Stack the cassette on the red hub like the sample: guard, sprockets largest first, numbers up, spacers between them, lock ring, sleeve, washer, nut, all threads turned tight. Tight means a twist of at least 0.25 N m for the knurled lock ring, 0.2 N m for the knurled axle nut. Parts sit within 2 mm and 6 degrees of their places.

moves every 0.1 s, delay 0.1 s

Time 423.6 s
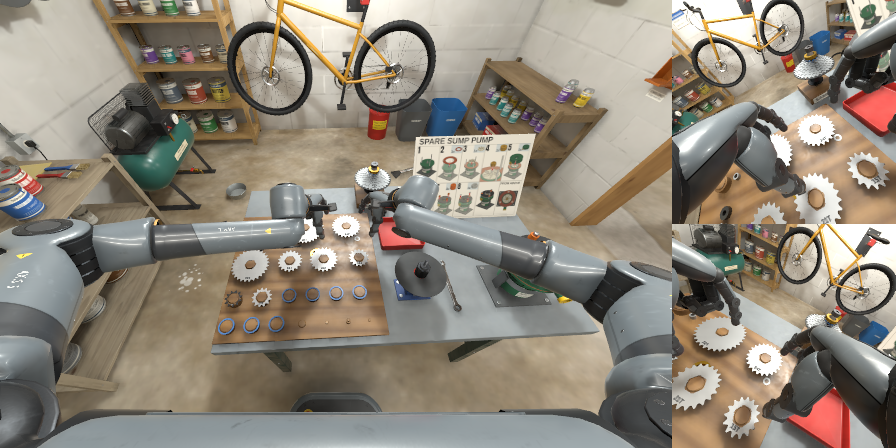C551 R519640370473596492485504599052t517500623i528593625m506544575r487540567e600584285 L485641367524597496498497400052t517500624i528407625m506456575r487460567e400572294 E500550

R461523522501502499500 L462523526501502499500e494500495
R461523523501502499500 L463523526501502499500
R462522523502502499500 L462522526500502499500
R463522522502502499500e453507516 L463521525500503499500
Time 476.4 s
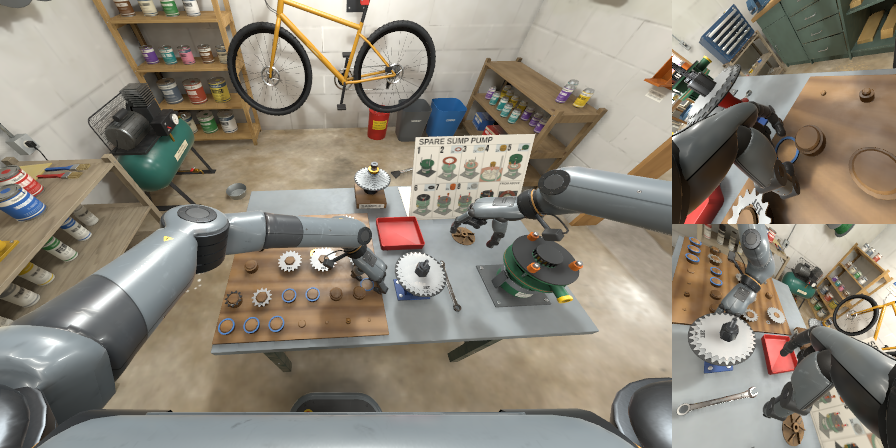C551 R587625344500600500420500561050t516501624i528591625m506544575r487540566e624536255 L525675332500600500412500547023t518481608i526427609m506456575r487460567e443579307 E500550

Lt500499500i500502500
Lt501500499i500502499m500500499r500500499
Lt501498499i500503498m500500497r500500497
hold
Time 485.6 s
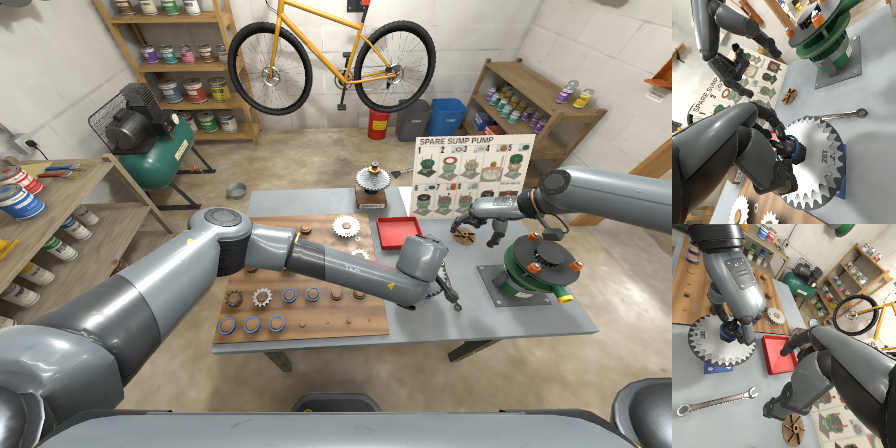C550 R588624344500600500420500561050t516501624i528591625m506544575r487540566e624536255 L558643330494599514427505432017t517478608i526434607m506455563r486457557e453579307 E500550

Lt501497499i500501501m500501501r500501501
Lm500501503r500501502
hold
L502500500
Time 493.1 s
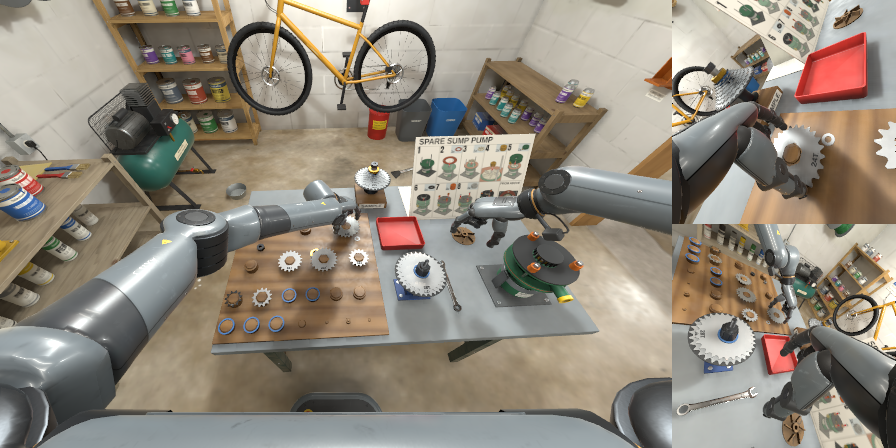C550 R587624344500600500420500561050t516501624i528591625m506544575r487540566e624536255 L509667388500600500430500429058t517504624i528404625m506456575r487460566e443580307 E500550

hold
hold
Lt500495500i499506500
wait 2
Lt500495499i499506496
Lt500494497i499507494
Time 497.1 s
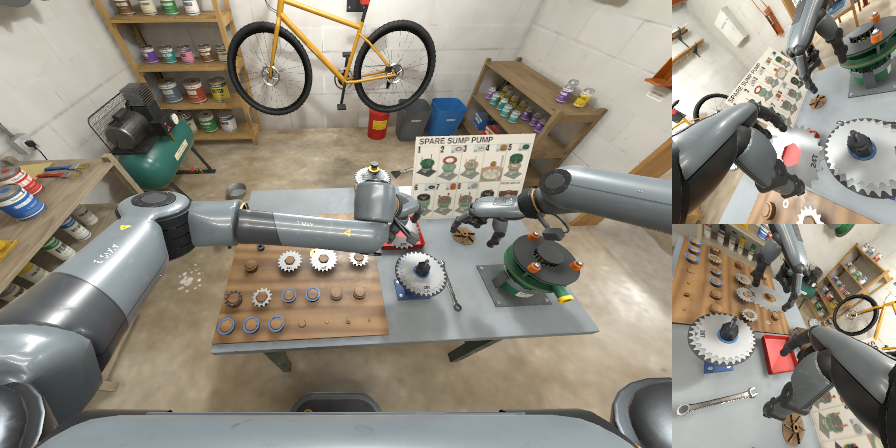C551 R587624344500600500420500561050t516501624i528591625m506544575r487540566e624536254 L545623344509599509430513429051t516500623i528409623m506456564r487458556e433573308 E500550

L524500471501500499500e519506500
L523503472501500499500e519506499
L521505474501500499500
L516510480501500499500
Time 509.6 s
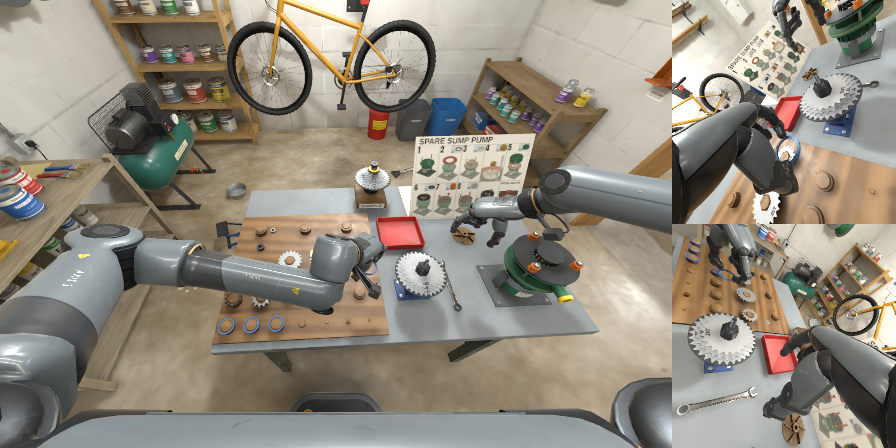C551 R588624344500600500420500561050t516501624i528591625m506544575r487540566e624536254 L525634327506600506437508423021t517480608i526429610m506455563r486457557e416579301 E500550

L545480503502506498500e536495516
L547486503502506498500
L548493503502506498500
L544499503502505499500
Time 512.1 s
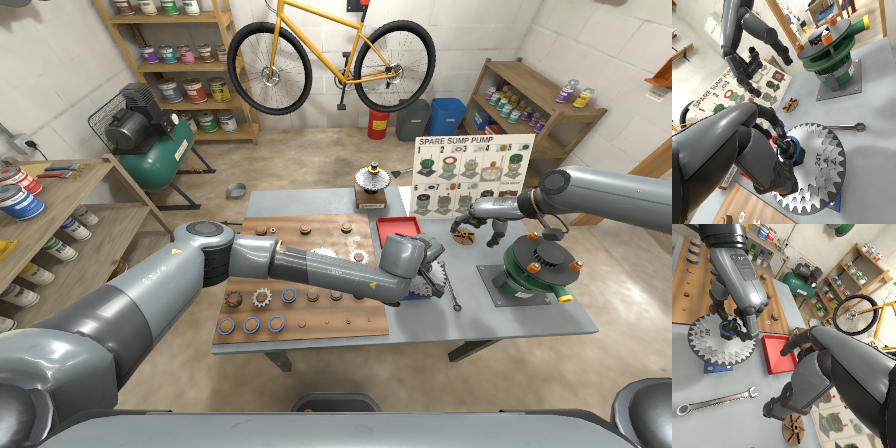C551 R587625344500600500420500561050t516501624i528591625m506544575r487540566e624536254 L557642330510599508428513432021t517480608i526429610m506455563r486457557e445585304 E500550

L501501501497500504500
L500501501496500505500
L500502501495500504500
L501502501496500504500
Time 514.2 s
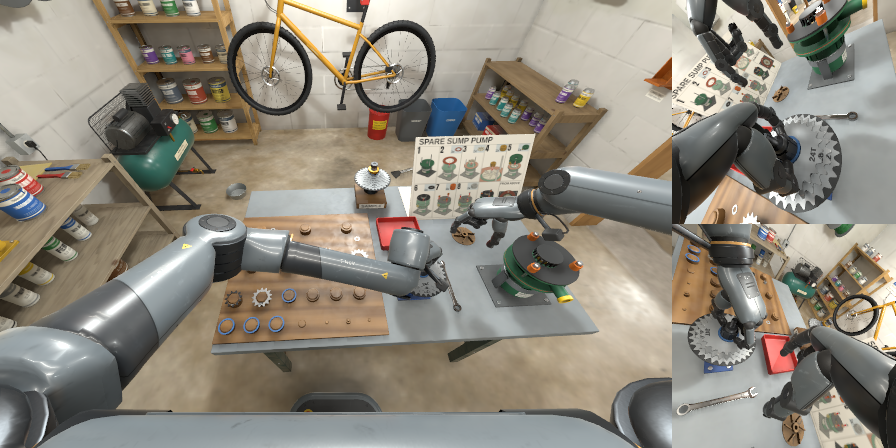C551 R587625344500600500420500561050t516501624i528591625m506544575r487540566e624536254 L558648330500600499427500432021t517480608i526429609m506455563r486457557e450582305 E500550

Lt500505500i501494500m500501503r500501503
Lt500510506i501490505m500500506r500501505
Lt500513513i501486513m500499507r500501505
Lt500514514i501486515m500501506r500501505
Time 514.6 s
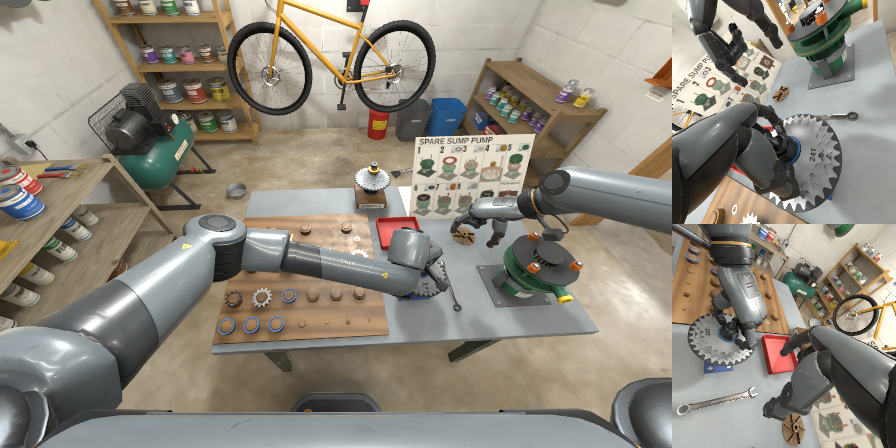C551 R587625344500600500420500561050t516501624i528591625m506544575r487540566e624536254 L558647330501600499427500432031t517487611i527422612m506456567r487458561e450582306 E500550

Lt500513510i501489511m500500505r500501504
Lt501511505i501492505m500501504r500501504
Li501494501m500500503
Lt501506500
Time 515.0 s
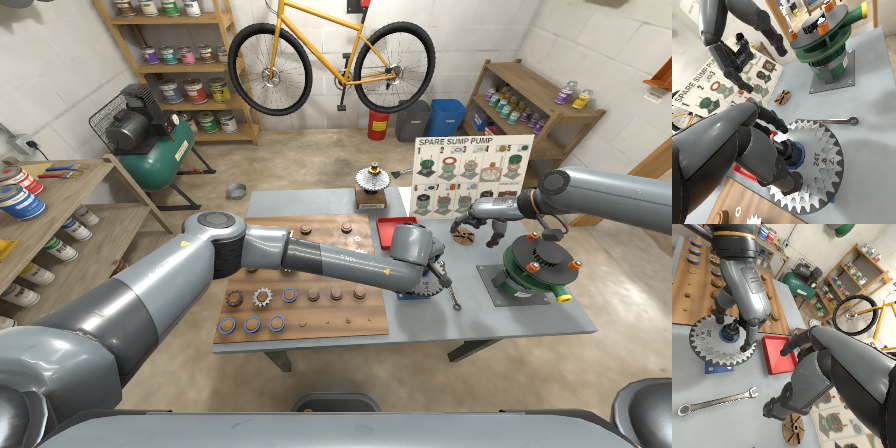C550 R588625344500600500420500561050t516501624i528591625m506544575r487540566e624536255 L559644331501600499427500432045t517495624i527410626m506456574r487459566e451581307 E500550

Lt500499500i500497500
L497512500t500490500i500505500m500500498r500500498
L497502500t500482500i499513500m500500497r500500497
L498490500t501478499i499519499
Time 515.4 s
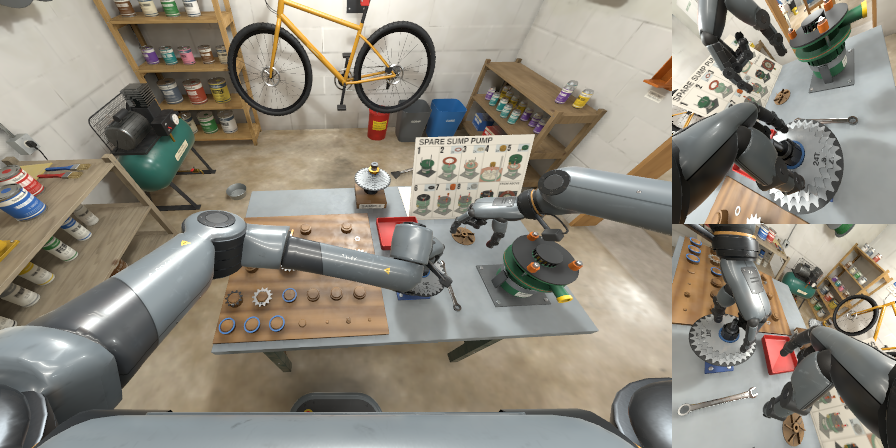C550 R588624344500600500420500561050t516501624i528591625m506544575r487540566e624536255 L558644331501600498427499432045t517494624i528409626m506456574r487459565e450581307 E500550

L499477501t501482496m500500497r500500497
L497468500t500493499m500500497r500500497
L491469501t499523500i502484499m500500503r500500504e491482508
L483476504t499525502e483486506
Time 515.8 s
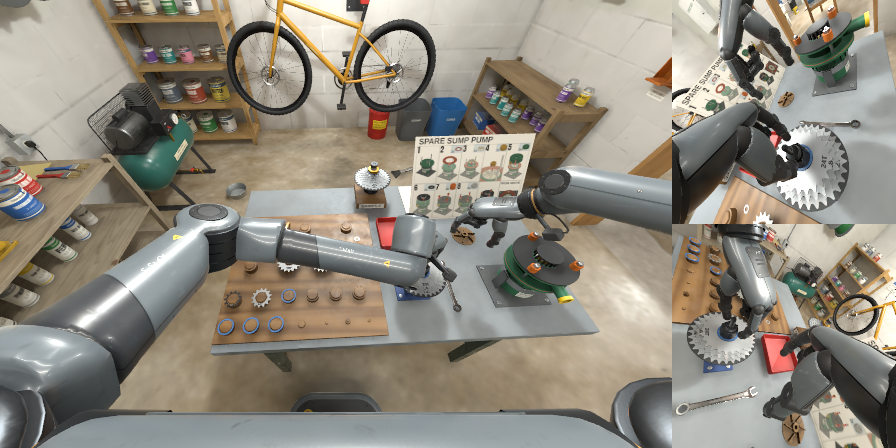C551 R587625344500600500420500561050t516501624i528591625m506544575r487540566e624536254 L557634330501600499427500432016t518475622i526428625m506456570r487459562e447575308 E500550

L471488511t499519500r500500504e471491503
L459501515500501500500r500500501
L453510516m500500501
L452516515500501501500
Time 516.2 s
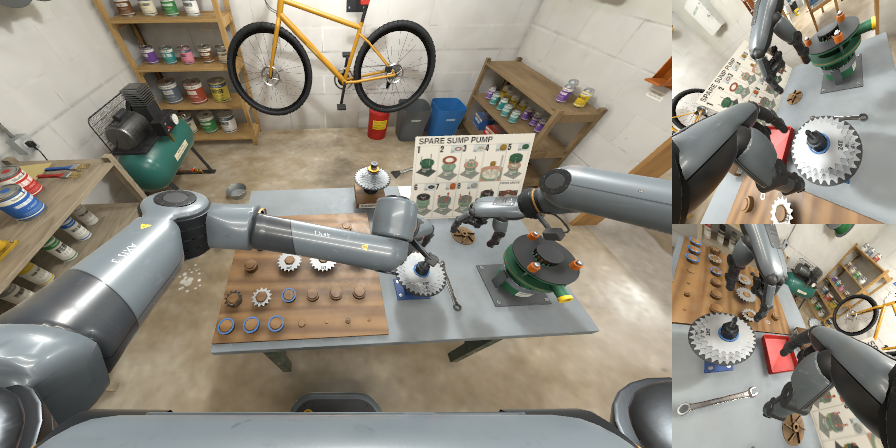C551 R587624344500600500420500561050t516501624i528591625m506544575r487540566e623536254 L542630335501600500426500432048t517498623i527410625m506456574r487460567e431573308 E500550

L453521514500502501500
L456522514e466499489
L457523515500501500500
L456523515500502500500
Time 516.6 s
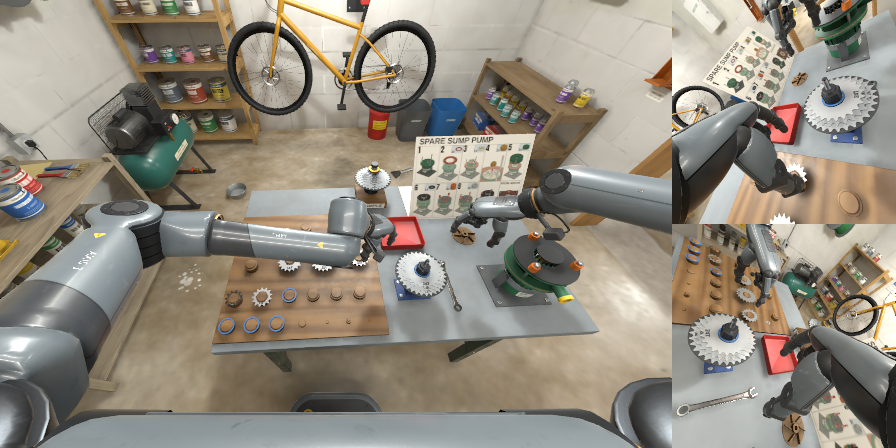C550 R588624344500600500420500561050t516501624i528591625m506544575r487540566e624536254 L523639342500600500425500434049t517498623i528410625m506456575r487460567e416573303 E500550

L455523515
L455523515500501501500
L457523513
L460521513500501500500e484494491
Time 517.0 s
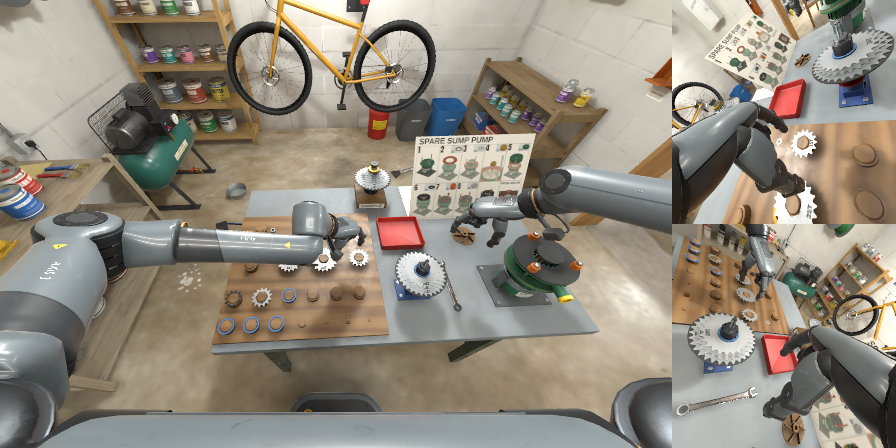C551 R588624344500600500420500561050t516501624i528591625m506544575r487540566e624536254 L503650349500600500423500436049t517498623i528410625m506456575r487460567e405573297 E500550

L467518511
L475513509500501500500
L486508504
hold
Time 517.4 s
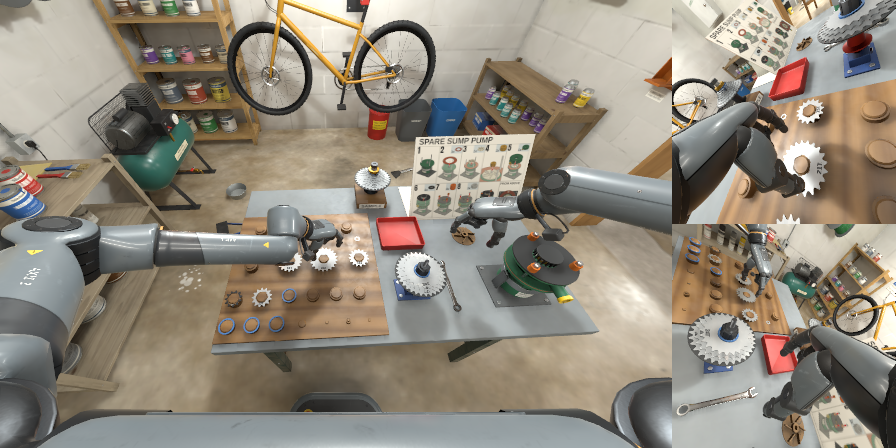C551 R588625344500600500420500561050t516501624i528591625m506544575r487540566e624536254 L490657353500600500422500437049t517498623i528410625m506456575r487460567e401571295 E500550

L500500500
hold
hold
hold
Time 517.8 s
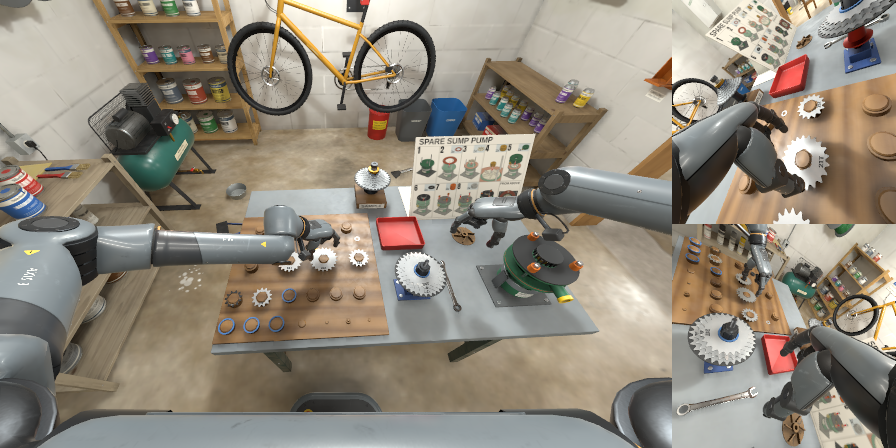C551 R587625344500600500420500561050t516501624i528591625m506544575r487540566e624536254 L490657353500600500422500437049t517498623i528410625m506456575r487460567e401571295 E500550

L500510499
L500519499
L500519499
L501515499
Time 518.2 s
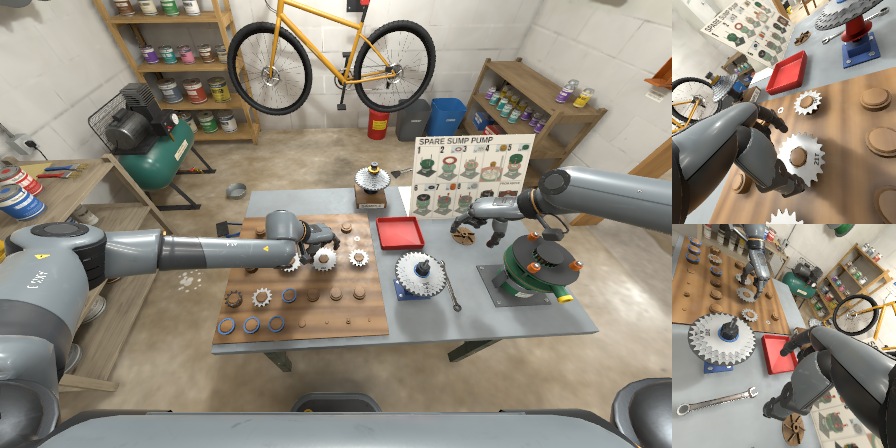C551 R588625344500600500420500561050t516501624i528591625m506544575r487540566e624536254 L490663353500600500422500437049t517498623i528410625m506456575r487460567e403575295 E500550

L500512500
L500510500
L500505500
L499503499
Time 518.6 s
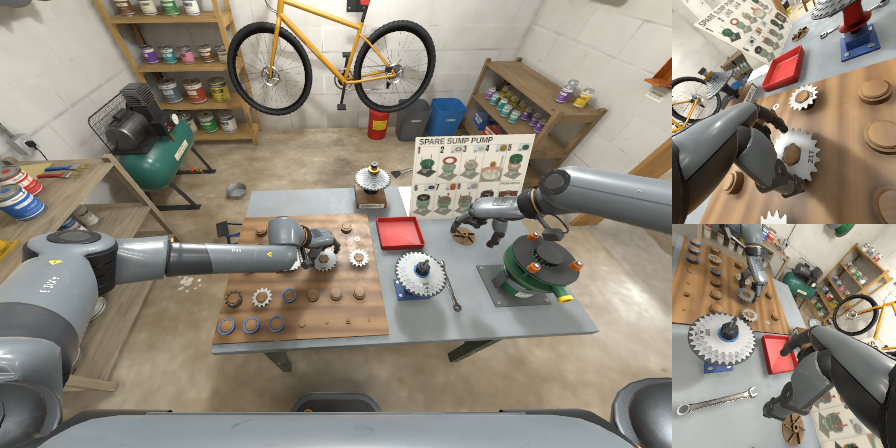C550 R588625344500600500420500561050t516501624i528591625m506544575r487540566e624536255 L490667353500600500422500437049t517499623i528410625m506456575r487460567e404578294 E500550

hold
hold
Lt501495497i500505494
Lt501494493
Lt501494493i500506493
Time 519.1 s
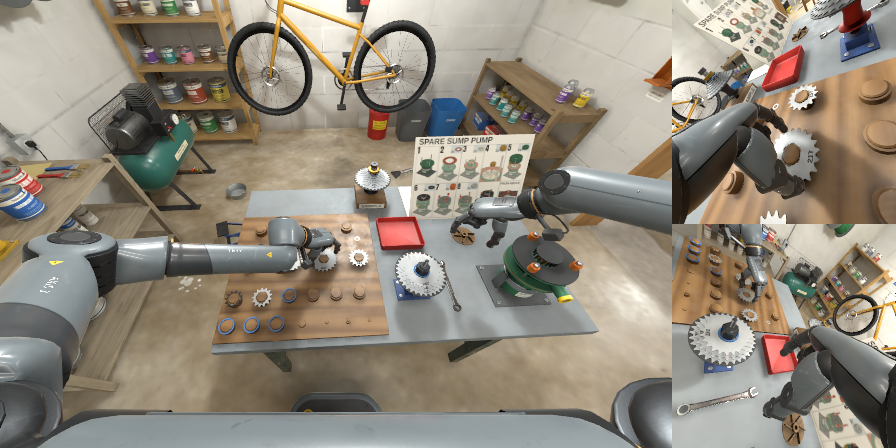C550 R587625344500600500420500561050t516501624i528591625m506544575r487540566e624536255 L490667353500600500422500437046t517496621i527412620m506456575r487460567e404578294 E500550

Lt500494498i500504501
Lt500492503i499512502m500500498r500500498
Lt500486504i498517502m500500497r500500497
Lt501484502i499518499
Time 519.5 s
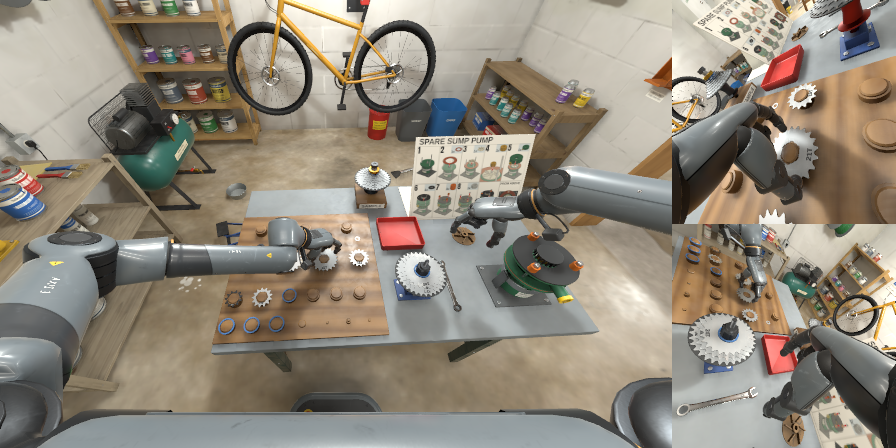C550 R588625344500600500420500561050t516501624i528591625m506544575r487540566e624536255 L490667353500600500422500437046t516497620i527412621m506456573r487460565e404578294 E500550

Lt502483500i499517498m500500497r500500497
Lt503482498m500500497r500500497
Lm500500497
Lm500500497r500500497
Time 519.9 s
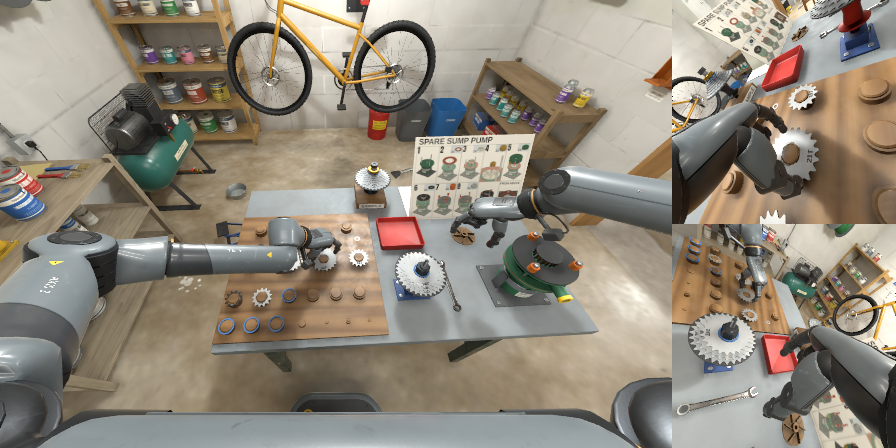C550 R588625344500600500420500561050t516501624i528591625m506544575r487540566e624536255 L490667353500600500422500437045t516495622i527411621m506456570r487460562e404578294 E500550

L500500500
L500496500t502486498m500500497r500499497
L501492501
L501487501m500500497r500499498
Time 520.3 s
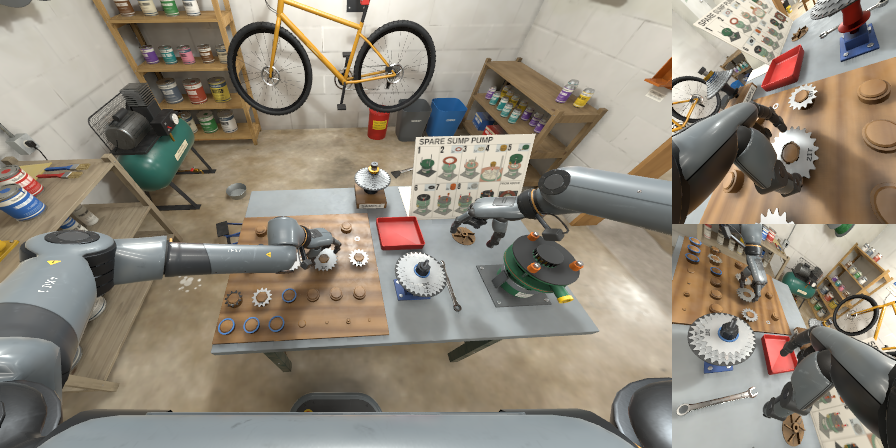C551 R587625344500600500420500561050t516501624i528591625m506544575r487540566e624536254 L490665353500600500423500437044t517494622i528410621m506456566r487459558e403577294 E500550

L502482499
L506477497
L512475495500500499500m500499498r500499499
L520474493501500498500
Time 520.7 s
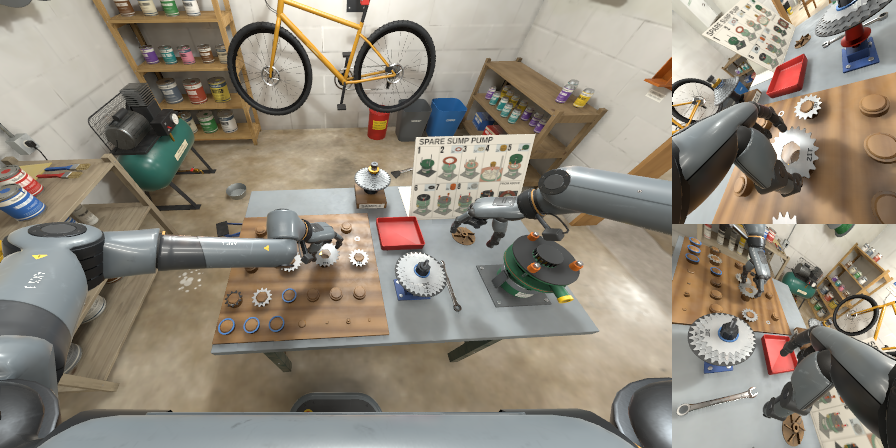C551 R588625344500600500420500561050t516501624i528591625m506544575r487540566e624536254 L493656352501600500422501437044t517494622i528410621m506456564r487458557e402573295 E500550

L525476491502500498500e504496505
L527477491e507497507
L528477491501500499500e509499507
L527476491501500498500e509500506
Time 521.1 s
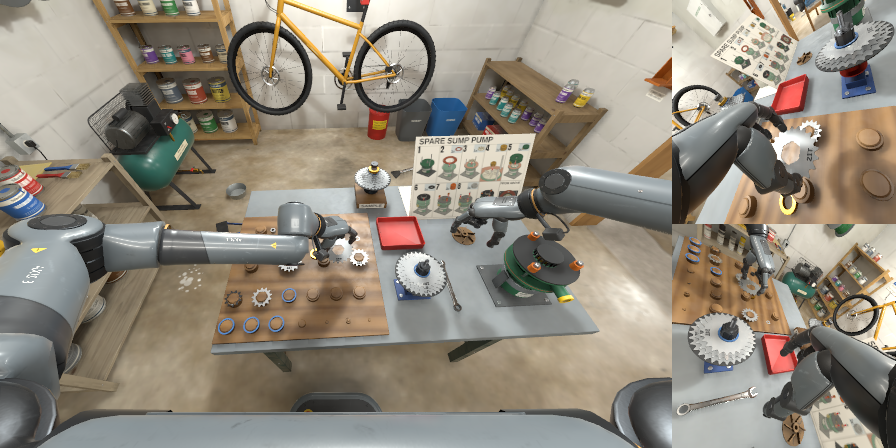C551 R587624344500600500420500561050t516501624i528591625m506544575r487540566e624536254 L504646348503600503423504437044t517494622i528410621m506455563r486457557e404572297 E500550

L526477490502500498500e509500506
L527477490502500498500
L527477491501500498500
L528477491501500498500
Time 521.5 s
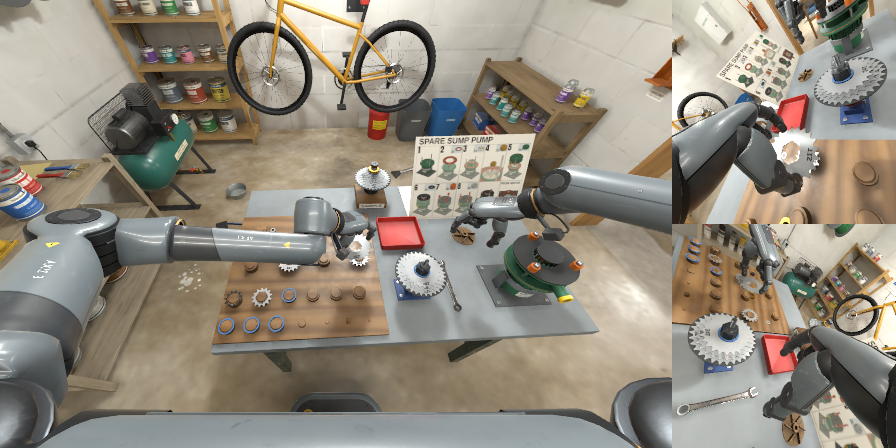C551 R588624344500600500420500561050t516501624i528591625m506544575r487540566e624536254 L516635344506600505423508437044t517494622i528410621m506455563r486457557e409572300 E500550

L528480490502500498500
L529482489502500498500
L531484489502500498500
L532487489e524501510
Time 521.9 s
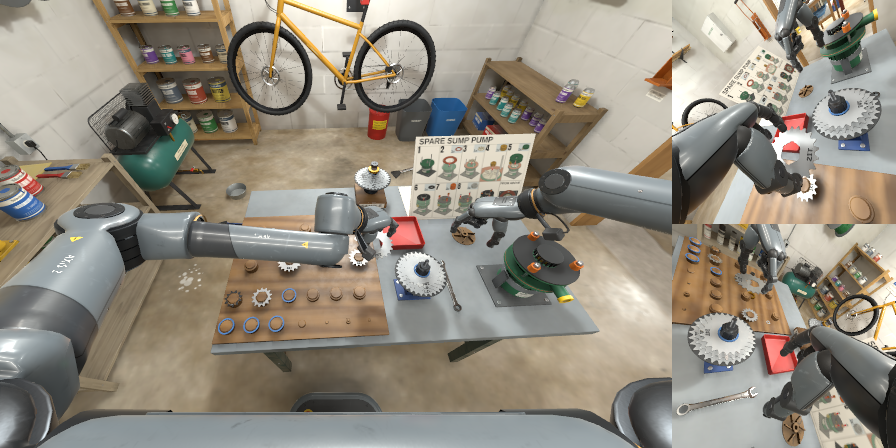C551 R587624344500600500420500561050t516501624i528591625m506544575r487540566e624536254 L529627339509599508423511437044t517494622i528410621m506455563r486457557e417573304 E500550

L533491488501500499500e526502509
L534494488501500498500e528505507
L534497489
L534500488501500499500
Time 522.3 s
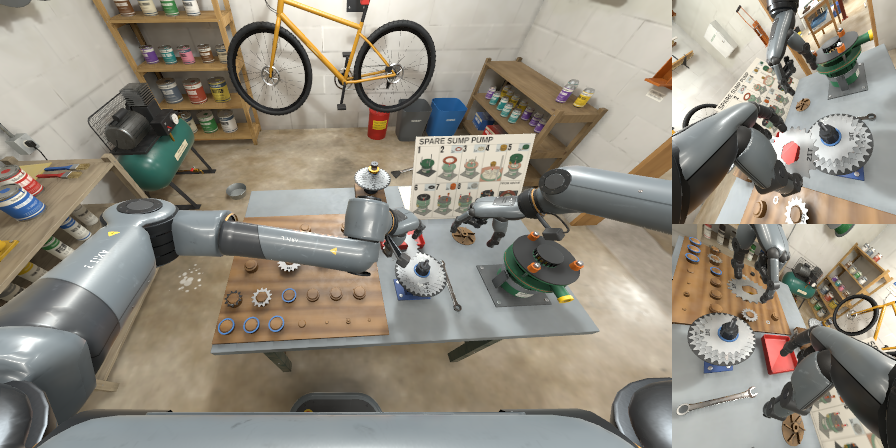C551 R587624344500600500420500561050t516501624i528591625m506544575r487540566e624536254 L544625334510599508423513437044t517494622i528410621m506455563r486457557e429575307 E500550

L532502488
L529505490501500499500
L522509493501500498500
L512515495
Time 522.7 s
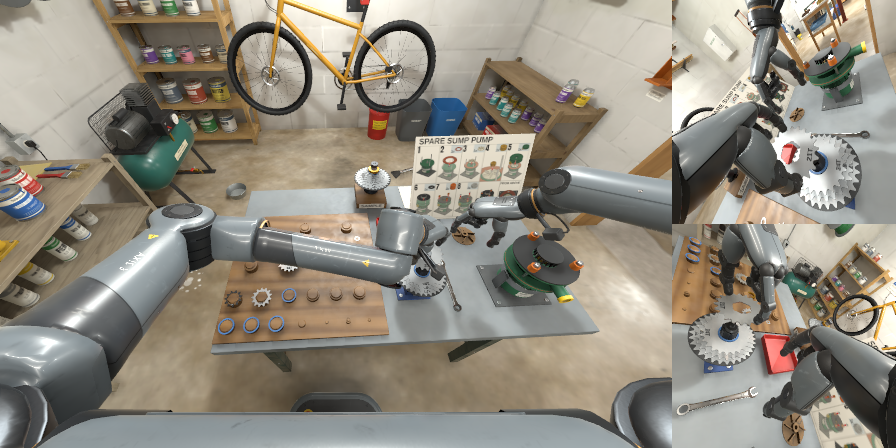C551 R587624344500600500420500561050t516501624i528591625m506544575r487540566e623536254 L556627330512599510424515437044t517494622i528410621m506455563r486457557e441579307 E500550

L504519498
L500521499e503508496
L499516500
L500507500
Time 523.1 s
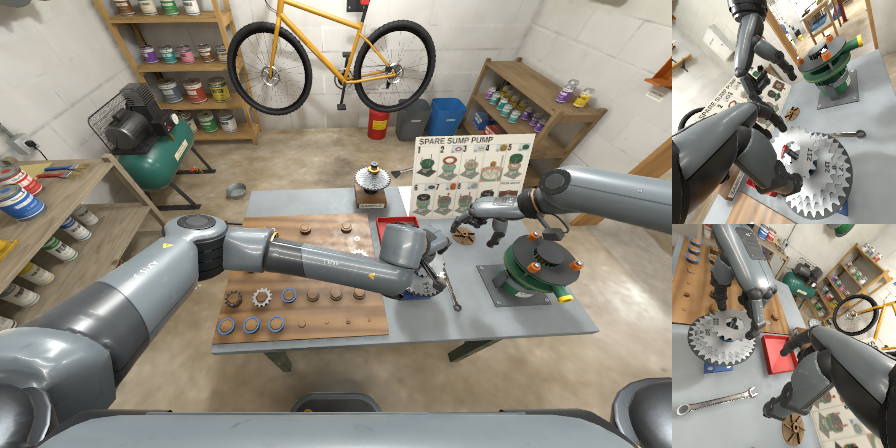C551 R588624344500600500420500561050t516501624i528591625m506544575r487540566e624536254 L558635330512599510424516437044t517494622i528410621m506455563r486457557e443583305 E500550

hold
hold
hold
L497503498498500500500
L496506497496500501500
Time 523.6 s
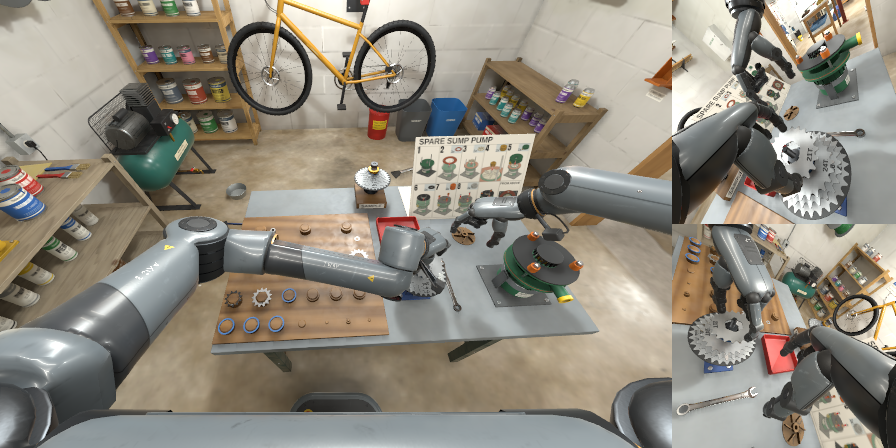C551 R587625344500600500420500561050t516501624i528591625m506544575r487540566e624536254 L558636329512599509424516437044t517494622i528410621m506455563r486457557e442583305 E500550

L498506498
L500504499
L500503500
hold
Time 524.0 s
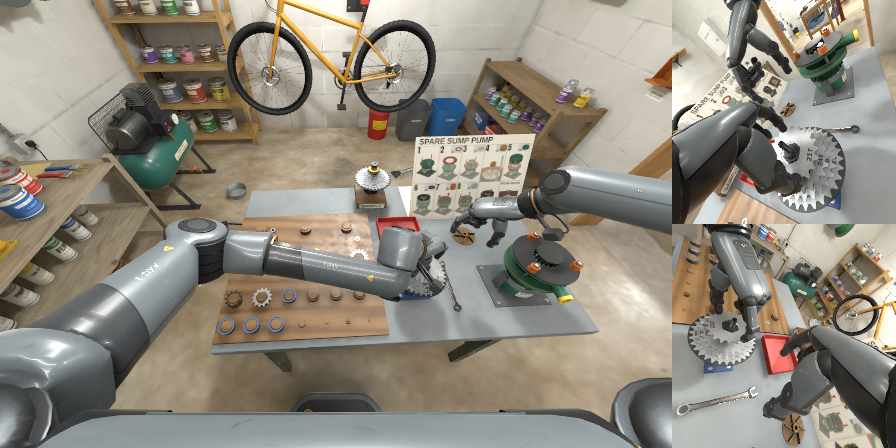C551 R587625344500600500420500561050t516501624i528591625m506544575r487540566e624536254 L557638329511599506424513437044t517494622i528410621m506455563r486457557e442584305 E500550

L501500500
L501500501
L501501501499500501500
L501501501497499503500t503487498
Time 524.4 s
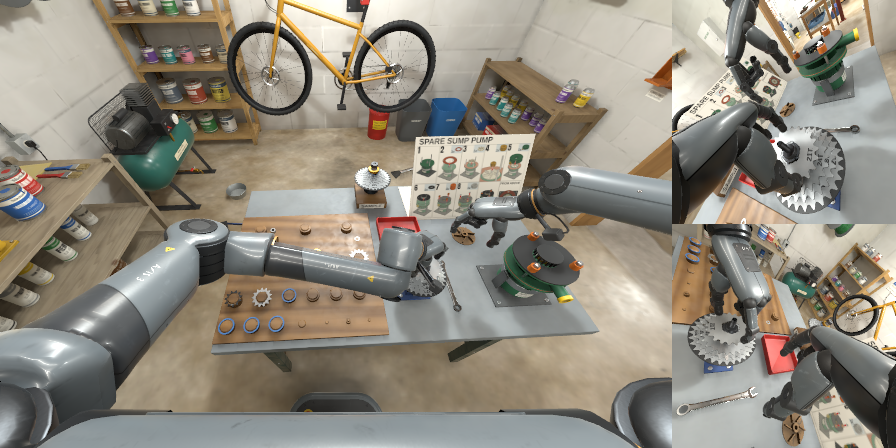C551 R587624344500600500420500561050t516501624i528591625m506544575r487540566e624536254 L557639329511599506424512437044t517494622i528410621m506455563r486457557e443584305 E500550

L501501501496499504500
L501501501496500505500
L501501501496500505500
L501501500496500505500
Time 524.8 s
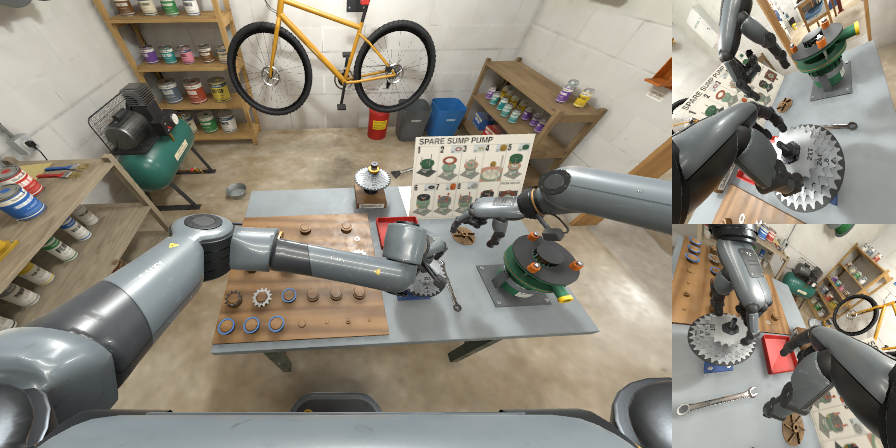C551 R587625344500600500420500561050t516501624i528591625m506544575r487540566e624536254 L558640329505600500423504436045t518494622i528410621m506455563r486457557e447581306 E500550

L500503500497500504500
L500503500498500502500
L500502500499500501500
hold
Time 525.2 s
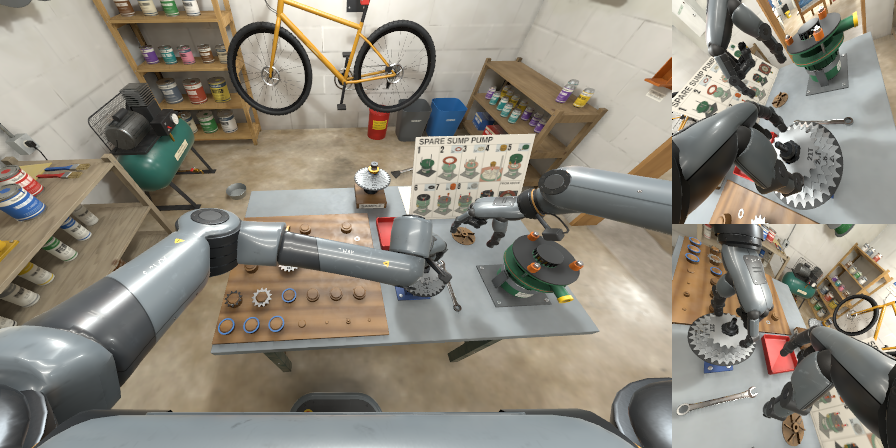C551 R587625344500600500420500561050t516501624i528591625m506544575r487540566e624536254 L558641329500600496424497436045t518494622i528410621m506455563r486457557e449580306 E500550

hold
L500505499
L500510499
L499508500
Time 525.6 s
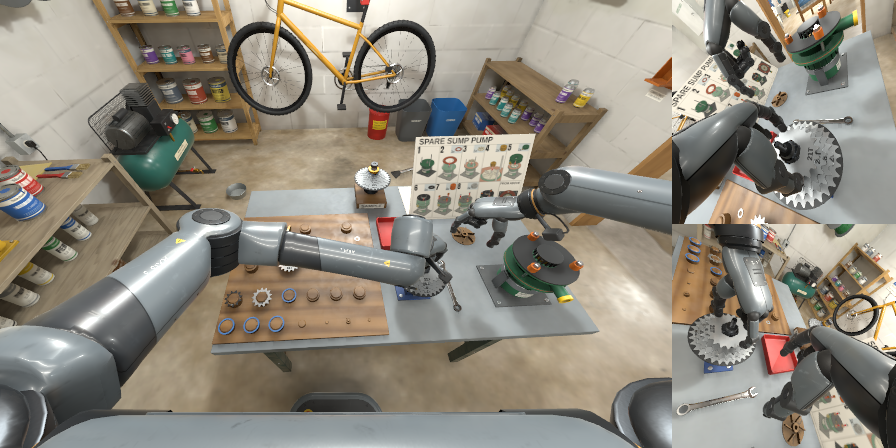C551 R587624344500600500420500561050t516501624i528591625m506544575r487540566e624536254 L558642329499600496423497436045t518494622i528410621m506455563r486457557e449581306 E500550

hold
hold
hold
L500500500t500493499i499510500
Lt500499500i500499500
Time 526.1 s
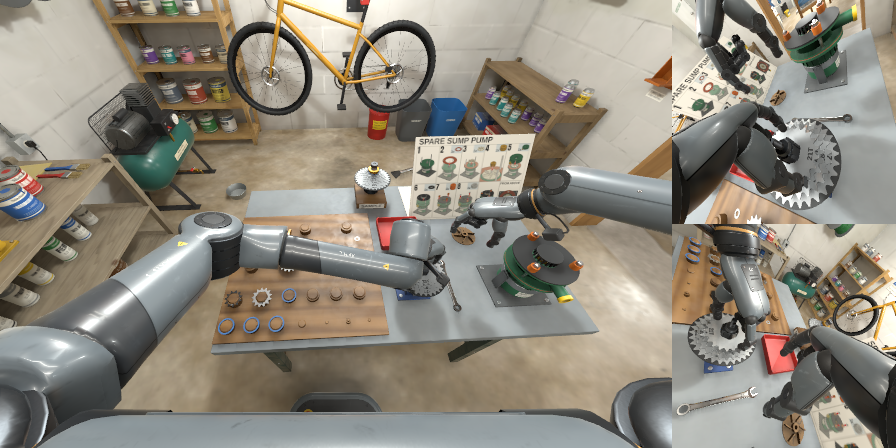C551 R588624344500600500420500561050t516501624i528591625m506544575r487540566e624536254 L558644329500600496423497436045t518494622i528410621m506455563r486457557e449581306 E500550

Lt500501501i500499501
Lt500502501i500498503
Lt500503501i500497503
Lt500504501i500496503
Lt500507500i500495501m500501504r500501504
Lt500508500m500502507r500502506
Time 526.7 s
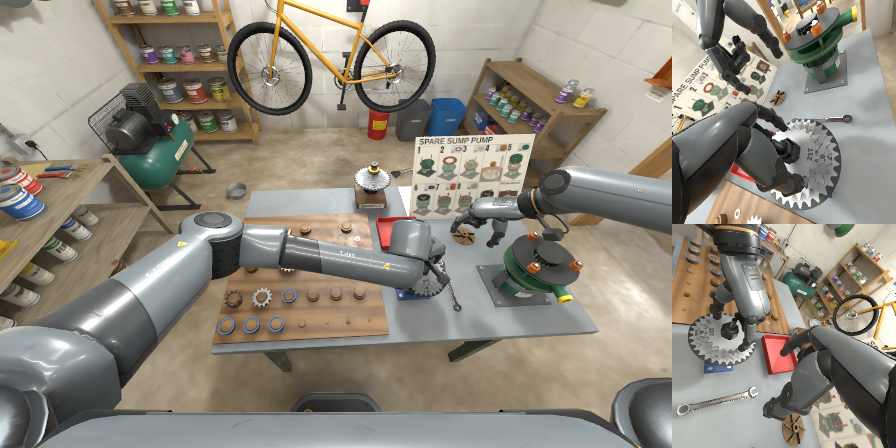C550 R588624344500600500420500561050t516501624i528591625m506544575r487540566e624536255 L558643329500600496423498436050t517497623i528406625m506455563r486457557e449581306 E500550

Lt499508500m500502508r500502507
Li500501501m500500506r500501505
Lt500499500m500499505r500500504
Li500502501
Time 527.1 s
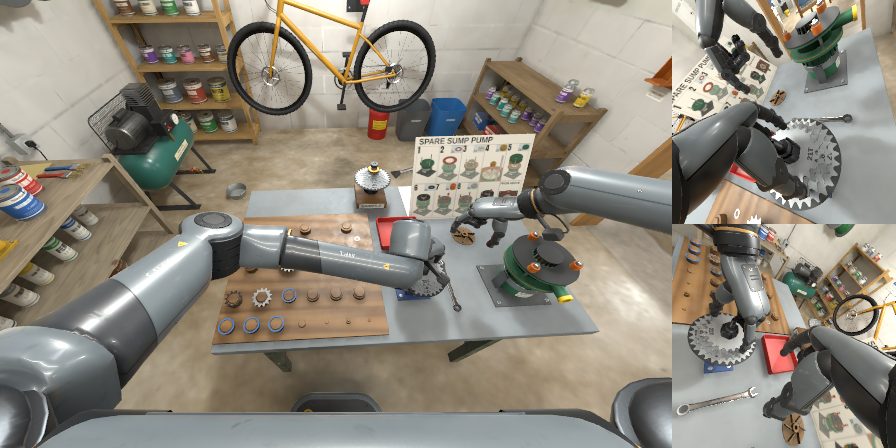C551 R587625344500600500420500561050t516501624i528591625m506544575r487540566e624536254 L558644329500600496423497436059t517506623i528403625m506457572r487460564e449581306 E500550

L500499500t500497500i500503500r500500502
L500497500m500500501
L499495500t500494501i500504501e499494503
L499492500t500499500i500501500
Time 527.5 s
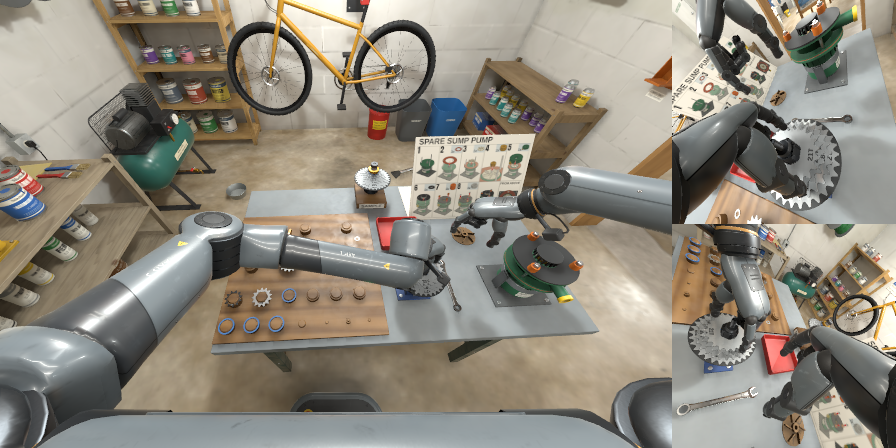C551 R587625344500600500420500561050t516501624i528591625m506544575r487540566e624536254 L558643329500600496423497436055t517502623i528405625m506456574r487460567e449580306 E500550

L500493499
hold
L500499500
hold
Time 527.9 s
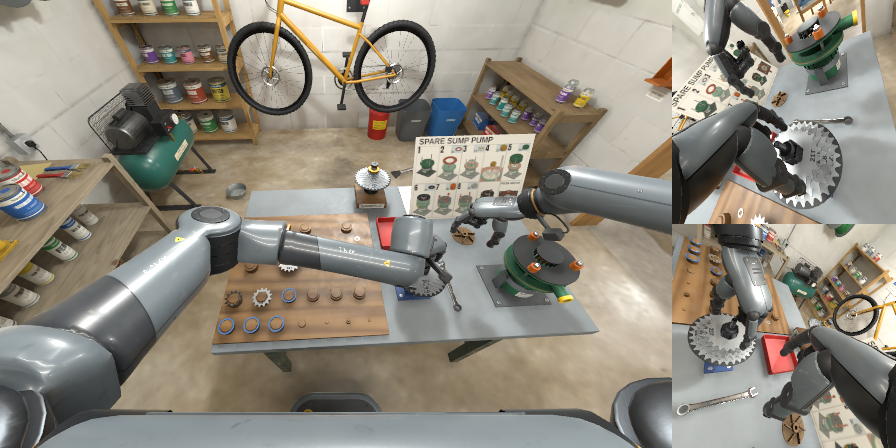C551 R587624344500600500420500561050t516501624i528591625m506544575r487540566e624536254 L558641329500600496423497436054t517501623i528406625m506456575r487460567e449579307 E500550

hold
L500488500t500495499i500505499
L500475499t500491494i499511491
L498469499t500487487i499512488
L492470499t500488491i499508494
